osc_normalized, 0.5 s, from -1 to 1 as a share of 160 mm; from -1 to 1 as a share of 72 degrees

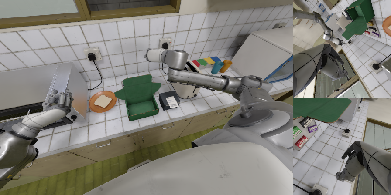R 675 -310 319, 84 -41 -36, 43 90 -2, 34, tips 13 16 134, 16 85 135, 7 47 80, -11 43 72. L 518 183 354, 98 -18 12, 17 98 9, 12, tips 15 -30 135, 17 -71 135, 7 -47 81, -11 -43 72. Base. Head -23 53. Camera 122 -29 694, 55 -24 -80, -39 -92 0

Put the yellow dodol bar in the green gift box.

[0.052, -0.185, -0.350, 0.186, 0.298, -0.093, 0.35, 0.000, 0.000, 0.000, 0.000, 0.000, 0.000, 0.000, 0.000, 0.000, 0.000, 0.000, 0.000, 0.069, -0.588, -0.511, -0.114, 0.377, -0.038, 0.75, 0.000, 0.000, 0.000, 0.000, 0.000, 0.000, 0.000, 0.000, 0.000, 0.000, 0.000, 0.000, 0.000, 0.000, 0.000, 0.000, 0.000]
